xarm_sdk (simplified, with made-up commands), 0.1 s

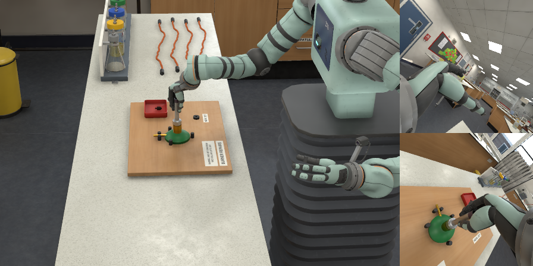R 469 -186 130, 0 1 -100, 50 -87 -1, 6, tips 12 30 104, 20 49 105, 5 48 105. L 234 486 347, 92 -36 11, -32 -90 -30, 81, tips 13 10 103, 18 -89 104, 3 -89 105. Base. Camera 555 1698 1145, -7 -86 -51, -100 8 1
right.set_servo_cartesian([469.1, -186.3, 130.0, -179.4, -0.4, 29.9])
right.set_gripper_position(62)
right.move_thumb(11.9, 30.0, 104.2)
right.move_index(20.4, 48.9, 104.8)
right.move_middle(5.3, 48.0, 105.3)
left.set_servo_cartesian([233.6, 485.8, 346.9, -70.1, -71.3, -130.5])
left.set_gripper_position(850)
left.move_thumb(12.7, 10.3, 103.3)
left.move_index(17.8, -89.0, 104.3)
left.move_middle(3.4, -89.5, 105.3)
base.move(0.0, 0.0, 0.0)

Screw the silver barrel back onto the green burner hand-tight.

right.set_servo_cartesian([468.2, -185.2, 129.7, -180.1, -0.3, 28.4])
right.set_gripper_position(64)
right.move_thumb(11.9, 29.0, 104.2)
right.move_index(20.4, 49.9, 104.8)
right.move_middle(5.3, 49.0, 105.3)
left.set_servo_cartesian([233.2, 486.1, 346.9, -70.0, -71.2, -130.5])
base.move(0.0, -0.1, 0.0)
